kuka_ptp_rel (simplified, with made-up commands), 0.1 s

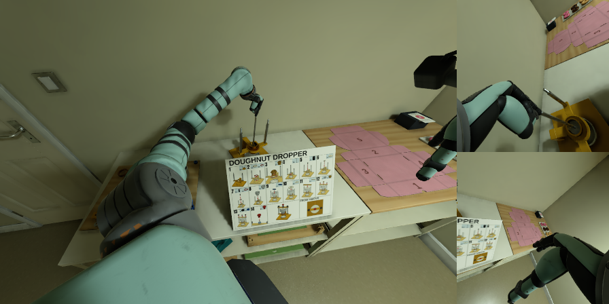R joints 137 46 -91 107 -110 92 -117, 405 10 482, 0 0 -100, 100 0 0, 81, tips 13 -10 103, 18 89 104, 3 90 105. L joints 38 64 -3 81 84 -95 41, 548 497 294, 0 0 -100, -99 -15 0, 0, tips 18 -37 68, 15 -38 104, 6 -37 62. Torso joints 321. Base. Head 52 41. Camera 71 67 656, 42 59 -69, 79 -61 -4

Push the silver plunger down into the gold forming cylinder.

L: PTP_REL {A1 -0.40, A2 -0.41, A3 -0.06, A4 -0.19, A5 -0.67, A6 0.78, A7 -0.45}
L: SET_index({index_x -0.2, index_y -1.1, index_z 0.0})
